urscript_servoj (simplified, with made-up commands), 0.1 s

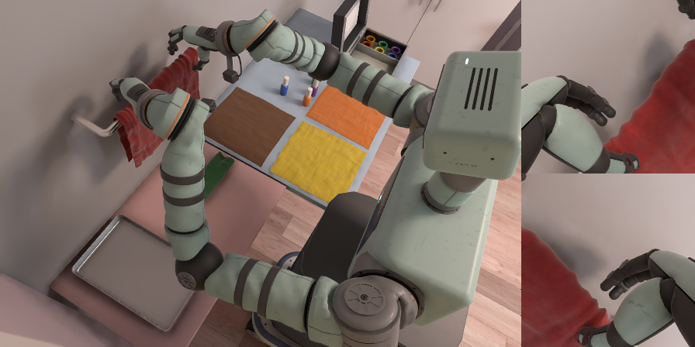R joints 82 30 -32 97 65 -116 87, 602 -55 423, 42 3 -91, 90 7 42, 44, tips 13 11 104, 18 68 105, 3 68 105. L joints 70 21 -7 101 61 -119 61, 604 110 423, 41 -9 -91, -88 20 -42, 44, tips 13 -11 104, 18 -67 105, 3 -68 105. Torso joints 269. Base. Camera 219 419 969, 16 -49 -86, -87 -48 11
right: servoj([1.4240, 0.5311, -0.5568, 1.6973, 1.1315, -2.0227, 1.5178])
right: rq_move(115)
right: set_thumb([0.013, 0.011, 0.104])
right: set_index([0.018, 0.068, 0.105])
right: set_middle([0.003, 0.068, 0.105])
left: servoj([1.2264, 0.3698, -0.1288, 1.7547, 1.0689, -2.0702, 1.0634])
left: rq_move(115)
left: set_thumb([0.013, -0.011, 0.104])
left: set_index([0.018, -0.067, 0.105])
left: set_middle([0.003, -0.068, 0.105])
set_torso([0.269])
set_base([0.000, 0.000, 0.0000])

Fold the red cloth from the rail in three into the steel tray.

right: servoj([1.4219, 0.5306, -0.5584, 1.6955, 1.1272, -2.0173, 1.5150])
left: servoj([1.2238, 0.3702, -0.1302, 1.7531, 1.0650, -2.0635, 1.0597])
left: rq_move(116)
set_base([0.000, 0.000, -0.0001])
